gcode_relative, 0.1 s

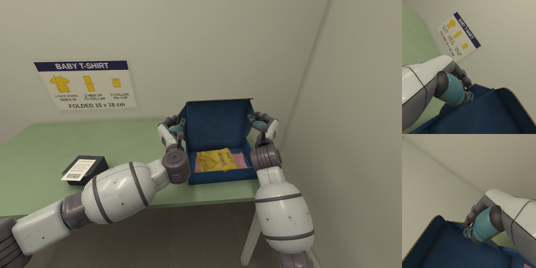R 881 -294 1006, 94 33 -1, 33 -94 0, 0, tips 22 47 153, 30 67 154, 6 68 154. L 879 20 1002, 86 -51 -1, -51 -86 0, 0, tips 22 -53 152, 30 -72 154, 6 -73 154. Base. Head -5 35. Camera 232 -8 1381, 82 -7 -57, -9 -100 0

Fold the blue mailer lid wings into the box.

T1 G91 G1 X-0.8 Y1.4 Z0.9 A0.0 B0.0 C0.0 S0.0
T2 G91 G1 X0.0 Y0.0 Z0.0 A0.0 B0.0 C0.4 S0.0
